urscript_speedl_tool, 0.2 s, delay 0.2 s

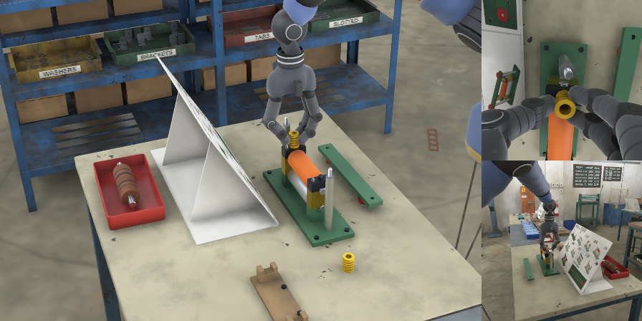R 91 885 1493, 3 100 -2, 94 -2 33, 13, tips 0 -18 177, 15 18 178, -15 17 178. Base. Camera 1034, -2 54 84, 100 3 0

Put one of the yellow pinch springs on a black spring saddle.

speedl(in_tool([0.000, 0.000, 0.000, 0.00, 0.00, 0.00]), a=5)
rq_move(222)
set_thumb([0.000, -0.015, 0.002])
set_index([0.000, 0.013, 0.002])
set_middle([0.000, 0.018, 0.001])
set_base([0.000, 0.000, 0.00])
